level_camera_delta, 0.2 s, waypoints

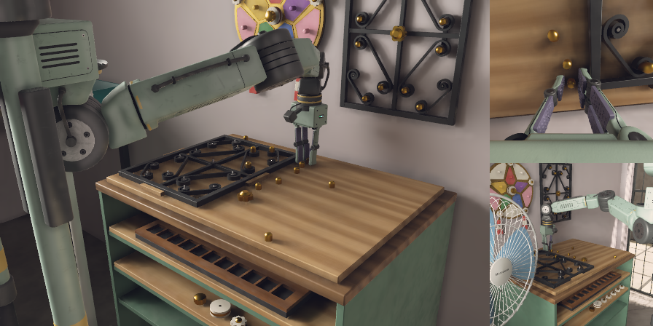R 161 443 1193, 0 100 0, -65 0 76, 24. Base. Camera 477, -1 36 93, 100 2 0

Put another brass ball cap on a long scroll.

R500499500500500500485 B500500500
